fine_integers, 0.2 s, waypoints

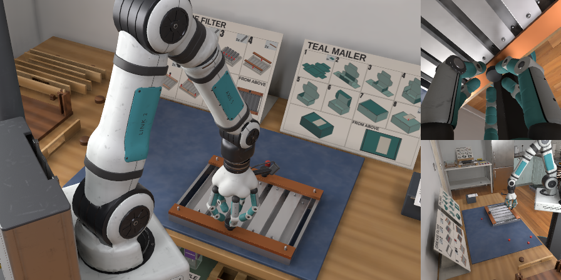R 387 89 887, 0 0 -100, -90 -43 0, 36, tips 0 -25 146, 24 -8 146, 16 21 147, -15 21 146, -25 -8 146. Base. Camera -183 -720 1833, 42 69 -59, 87 -50 4
38672,8931,88743,26515,-16796,-27,3562,0,-2522,14612,2415,-787,14627,1602,2060,14667,-1489,2145,14632,-2465,-806,14648,0,0,0

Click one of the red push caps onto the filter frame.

41889,11390,89549,27130,-15785,-10,3536,0,-2545,14621,2447,-830,14663,1653,1972,14592,-1480,2158,14637,-2476,-821,14645,4,-5,-2
